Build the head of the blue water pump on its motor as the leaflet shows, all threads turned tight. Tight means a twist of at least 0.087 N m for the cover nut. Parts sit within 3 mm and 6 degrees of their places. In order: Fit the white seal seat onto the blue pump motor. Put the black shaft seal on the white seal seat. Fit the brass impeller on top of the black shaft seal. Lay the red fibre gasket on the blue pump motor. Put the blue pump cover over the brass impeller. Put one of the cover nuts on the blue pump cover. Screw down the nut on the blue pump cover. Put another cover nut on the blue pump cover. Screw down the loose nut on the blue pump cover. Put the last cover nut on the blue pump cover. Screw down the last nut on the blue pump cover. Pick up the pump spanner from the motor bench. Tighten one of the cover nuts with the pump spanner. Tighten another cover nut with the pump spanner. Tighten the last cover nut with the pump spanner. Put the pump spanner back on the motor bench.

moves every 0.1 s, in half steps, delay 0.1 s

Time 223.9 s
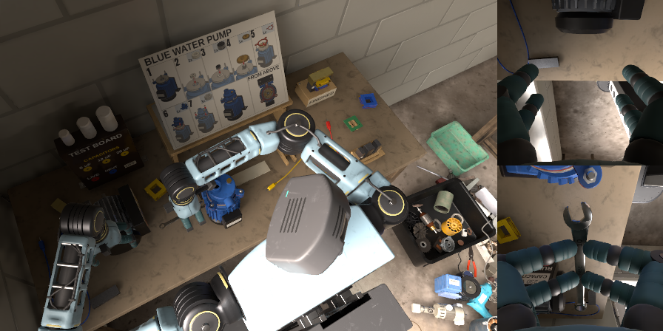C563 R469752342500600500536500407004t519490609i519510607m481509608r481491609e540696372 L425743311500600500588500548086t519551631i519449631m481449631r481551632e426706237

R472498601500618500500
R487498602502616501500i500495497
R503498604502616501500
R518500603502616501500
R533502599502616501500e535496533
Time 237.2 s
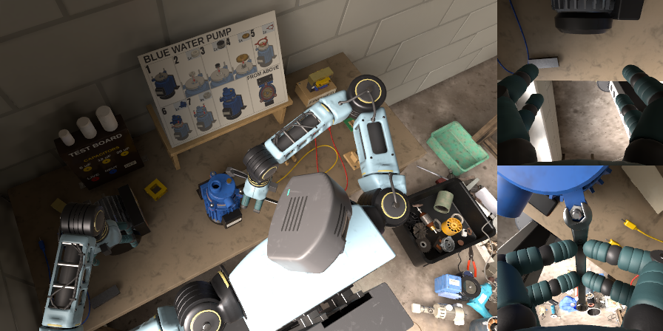C563 R519756353500600500533500594004t519490608i519511608m481510609r481492608e583686392 L425743311500600500588500548086t519551631i519449631m481449631r481551632e427706236

R508498506500482500500t500506496r500506496
R509498504i500492494m500491493r500505496
R512498501m500492493
R516498499t500505496
R520498500i500493495m500493494r500505497
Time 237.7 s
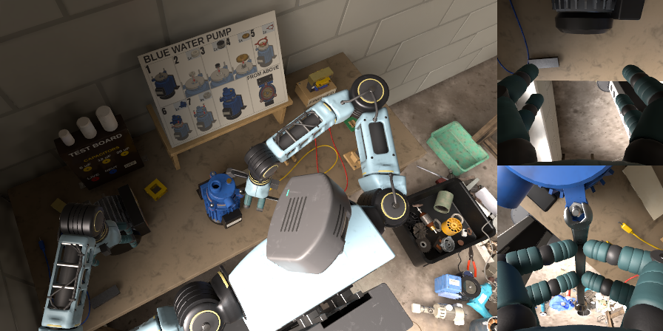C563 R520756354500600500524500597004t519490608i519511608m481509608r481492609e585686392 L425743311500600500588500548086t519551631i519449631m481449631r481551632e427706236

R520498500
R520498500
R517498500
R513498500
R508500499500498500500
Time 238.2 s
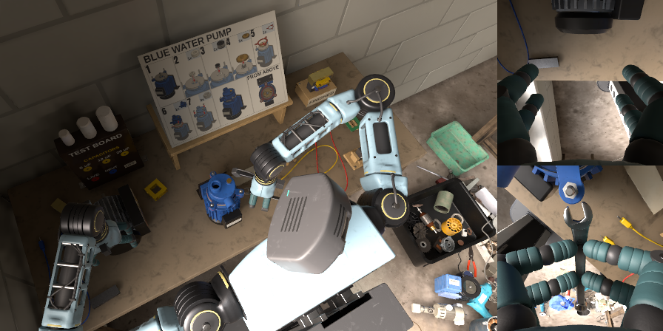C563 R524756354500600500525500597004t519490608i519511608m481509608r481492609e588686392 L425743311500600500588500548086t519551631i519449631m481449631r481551632e427706236

hold
R503500500
Rt500505497
R503498502500496500500
R508496516500466500500
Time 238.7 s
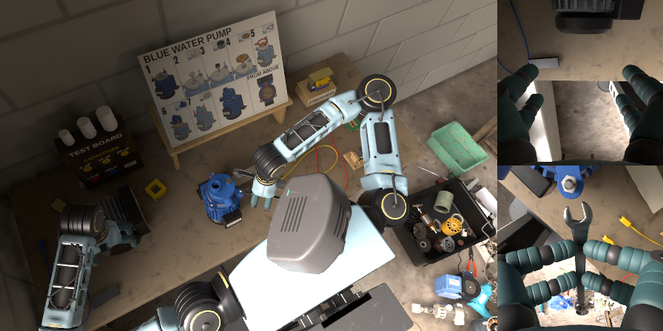C563 R524756354500600500524500597004t519490609i519511608m481509608r481492609e589686392 L425743311500600500588500548086t519551631i519449631m481449631r481551632e427706236

R513492532500432500500
R517490548500400500500
R518490556500384500500e544512501
R515492556500376500500e540512500
R511496556500374500500e533512499
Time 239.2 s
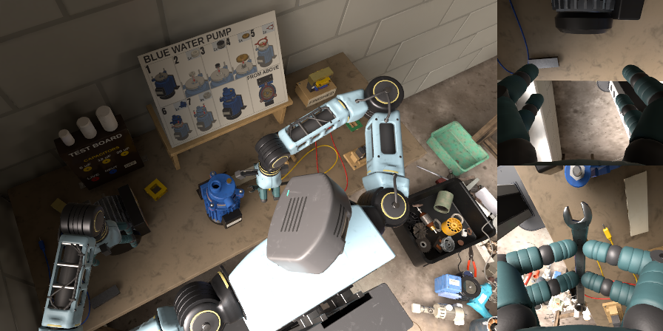C563 R526755361500600500473500596004t519490609i519510608m481509608r481491609e595688393 L425743311500600500588500548086t519551631i519449631m481449631r481551632e427706236

R505500554500374500500e524514501
R501504553500374500500e514514501
R495506551500374500500t500505496i500494496e506514502
R489508549502374501500e500512503
R485510546502374501500
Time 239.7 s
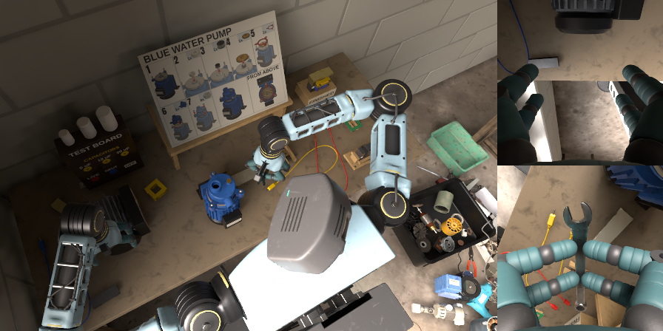C563 R527755373501600499406501533004t519490609i519510608m481509608r481491609e600691393 L425743311500600500588500548086t519551631i519449631m481449631r481551632e427706236

R484512548502374501500
R485514546500374500500
R484514548502374501500e488512503
R484518545502374501500e488512503
R482526544502374501500e485514504
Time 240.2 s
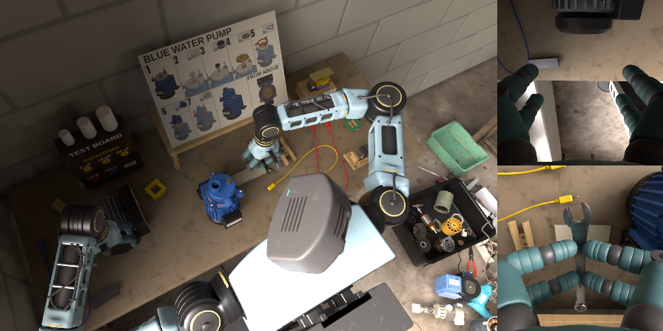C563 R523758384501600499419500442004t519490609i519510608m481509608r481491609e599695394 L425743311500600500588500548086t519551631i519449631m481449631r481551632e427706236

R479540542500374500500e479522505
R476554539500374500500e469526505
R473572537500374503500e465532504
R471590533500380503500i500495497m500494495r500505495
R473608527503402502500
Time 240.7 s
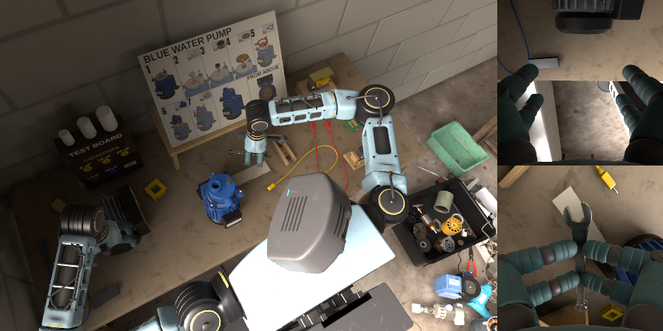C563 R518767394501600499501499400004t519490609i519510608m481509608r481491609e593700394 L425743311500600500588500548086t519551631i519449631m481449631r481551632e427705236

R472616521508430503500
R461610519509462504500
R447596518510484507500
R431568516511496508500
R418544514511500508500e417526481
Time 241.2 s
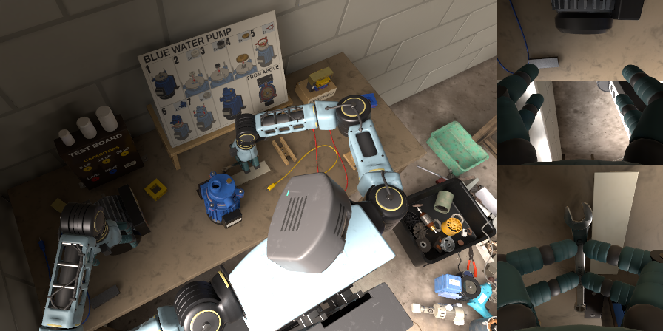C563 R508793400499600503549503413004t519490609i519510608m481509608r481491608e579713393 L425743311500600500588500548086t519551631i519449631m481449631r481551632e427706236

R410524500510500507500
R411514486
R419510475
R433510470500502500500
R453512475
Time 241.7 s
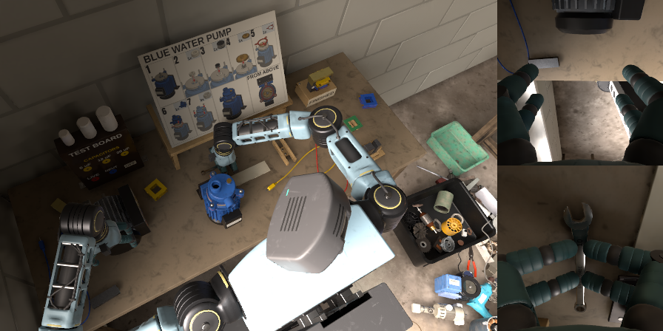C563 R491798399496600507549508413004t519490609i519510608m481509608r481491608e565716388 L425743311500600500588500548086t519551631i519449631m481449631r481551632e427706236

R472514484497502500500
R489512492
hold
hold
hold
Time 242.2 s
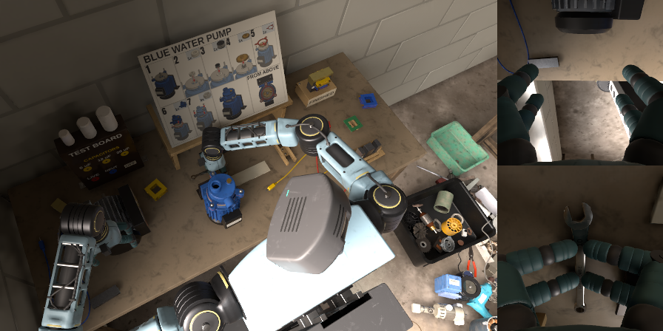C563 R484800396497600506548507413004t519490609i519510608m481509607r481491608e558719384 L425743311500600500588500548086t519551631i519449631m481449631r481551632e427705236

hold
Rt500503498i500497499m500497499r500503499
Rt500500501i500500501m500500501r500500501
Rt500498500i500502500m500502500r500498500
Rt500495500i500505500m500505500r500495500
Rt500491500i500509500m500509500r500491500
Rt500492500i500508501m500508501r500490501
Rt500496500i500507501m500506501r500494500
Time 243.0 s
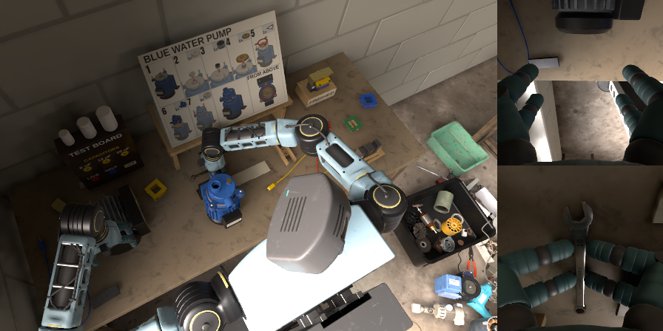C563 R484801396497600506548507413013t519485609i519514607m481513608r481487608e557719384 L425743311500600500588500548086t519551631i519449631m481449631r481551632e427706236

Ri500505502m500505502r500498500
Ri500505502
hold
Ri500503502m500503502
Ri500503502
Ri500502503
Rm500503502
R506494499i500502503
R510482503503500502500m500502502
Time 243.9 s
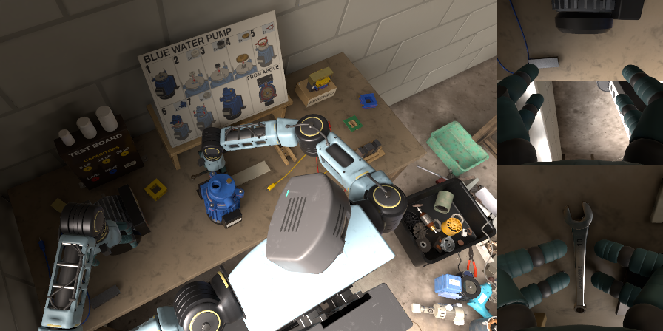C563 R484800396497600506548507413023t519481609i519520608m481519608r481481609e558719384 L425743311500600500588500548086t519551631i519449631m481449631r481551632e427706236

R527474510505500504500
R552476524505500504500i500498500m500499500
R579482528i500497498m500498499e571476535
R600482527498500499500e588472536
R609476511494500495500
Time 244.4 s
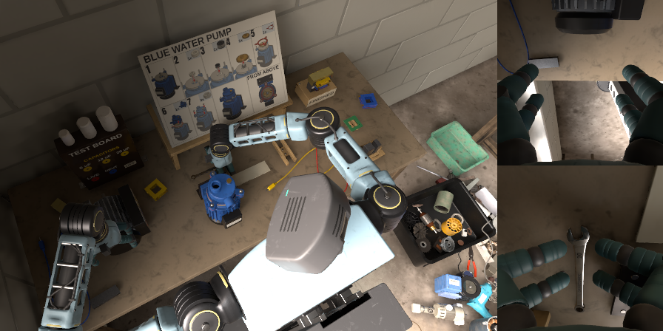C563 R491797399495599509548510413023t519481609i519520610m481520610r481481609e566716389 L425743311500600500588500548086t519551631i519449631m481449631r481551632e427706236

R613466492489498492500
R601446478488496493500
R579416474489494494500
R556394475494492495500
R541380475496490495500e544442501 Le500498503
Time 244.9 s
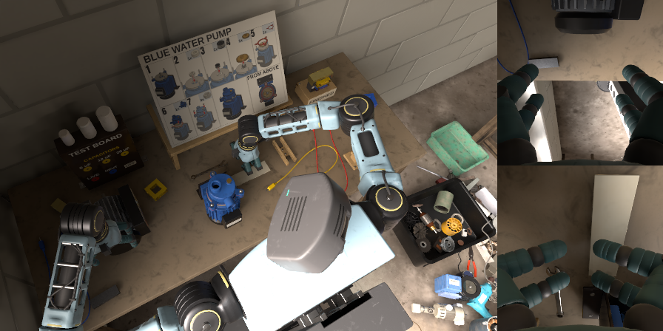C563 R514785398498600502550503414022t519481609i519519609m481519609r481481609e590706394 L425743311500600500588500548086t519551631i519449631m481449631r481551632e427706236

R532376477496488495500e538442499
R529374477497488498500e531444495
R529378477497488498500e532452494
R528384479497490498500e526454492
R523402482497492498500
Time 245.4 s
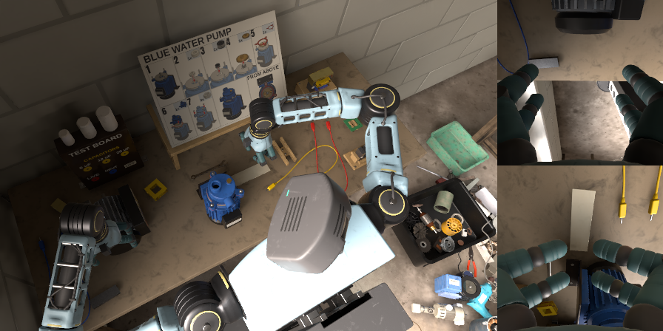C563 R520761393499600501557502418022t519481609i519519609m481519609r481481609e597697394 L425743311500600500588500548086t519551631i519449631m481449631r481551632e427706236

R518428486497494498500
R512456491498496499500
hold
hold
hold
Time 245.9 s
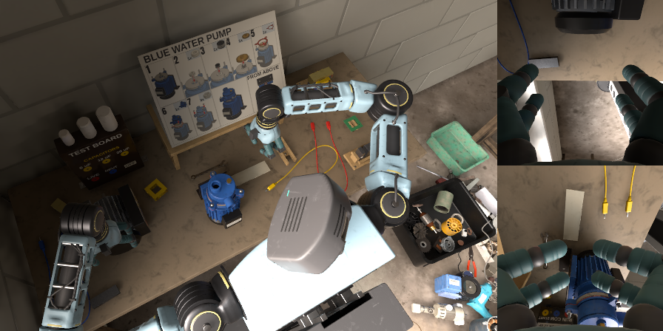C563 R524746391500600500560500420022t519481609i519519609m481519609r481481609e601691393 L425743311500600500588500548086t519551631i519449631m481449631r481551632e426706236

R501498498
hold
hold
hold
hold
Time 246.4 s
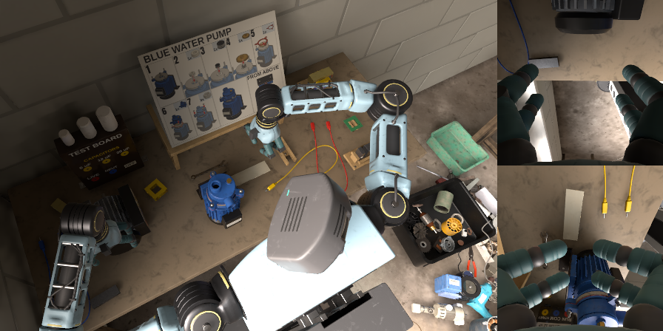C563 R524746390500600500560500420022t519481609i519519609m481519609r481481609e601691393 L425743311500600500588500548086t519551631i519449631m481449631r481551632e427706236

hold
hold
hold
hold
hold
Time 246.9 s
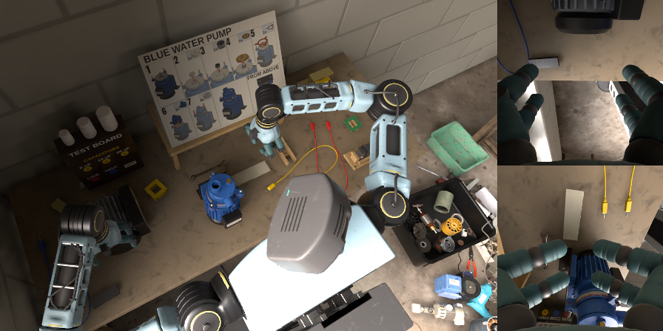C563 R524746390500600500560500420022t519481609i519519609m481519609r481481609e600691393 L425743311500600500588500548086t519551631i519449631m481449631r481551632e427706236

done
